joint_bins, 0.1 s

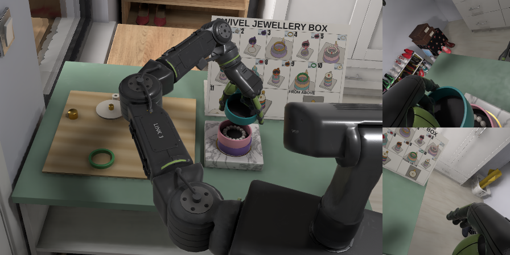R joints 125 45 -77 120 -86 100 -105, 380 -143 321, 0 0 -100, 100 0 0, 96, tips 15 -12 123, 21 106 124, 4 106 125, -13 107 122, -28 104 102. L joints 96 43 -90 64 131 -91 -82, 522 228 147, 1 -3 -100, 27 96 -3, 68, tips 21 8 123, 13 -104 123, 6 -45 62, -10 -43 56, -22 -42 51. Torso joints 320. Base. Camera -504 105 951, 74 19 -65, 30 -95 7

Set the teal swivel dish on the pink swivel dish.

128 128 128 128 128 128 128 255 128 128 128 128 128 128 128 128 128 128 128 128 128 128 128 128 129 128 130 128 128 129 142 127 127 128 128 129 128 128 128 128 128 128 128 128 128 128 128 128 128 128
